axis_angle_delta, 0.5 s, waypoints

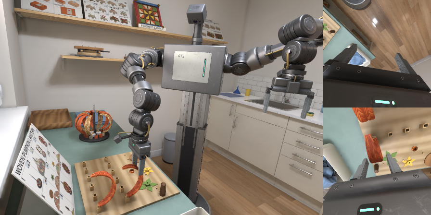R 610 -65 161, 2 -2 -100, -60 -80 1, 53. L 433 430 443, 0 0 -100, 0 100 0, 110. Base. Camera 1202 247 598, -90 -35 -25, -37 92 7

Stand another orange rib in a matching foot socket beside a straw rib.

right position: -0.1 0.1 -0.8; rotation: 0.22 -0.97 0.06 0.2; gripper: 1.3
left position: -0.1 0.0 0.0; rotation: 0.03 -1.00 -0.01 0.1
base: 0.0 0.0 0.0
